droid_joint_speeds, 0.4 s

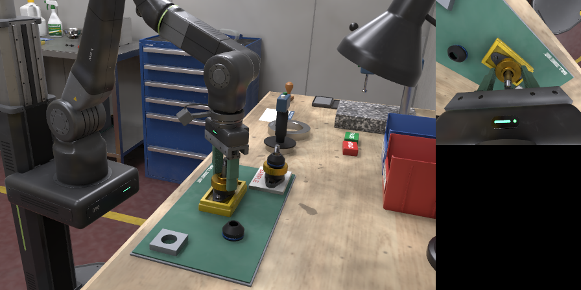R joints 2 33 80 0 67 125, 564 -83 62, 0 0 -100, -80 61 0, 56. Torso joints 404. Camera 904 -776 457, -42 82 -38, 88 47 3

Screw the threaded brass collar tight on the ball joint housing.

[0.00, 0.00, 0.00, -0.01, 0.00, 0.74, 0.59, 0.000]
